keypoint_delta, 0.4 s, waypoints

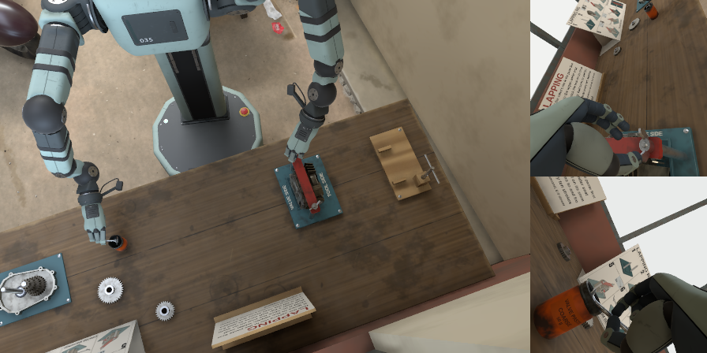R -489 1270 214, -1 74 -68, 34 -63 -69, 0, tips 15 30 90, 16 43 91, 6 38 52, -8 35 47. L 59 1155 449, 1 100 0, 50 -1 87, 25, tips 12 -20 104, 20 -59 105, 5 -58 105, -9 -34 55. Base. Camera 1335, -2 95 31, 100 2 0

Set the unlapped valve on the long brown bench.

R491521518521459458524453466t501503498i501496498m500500500r500500500 L500500500498500496502500504t500500500i500500500m500500500r500500500 B500500500
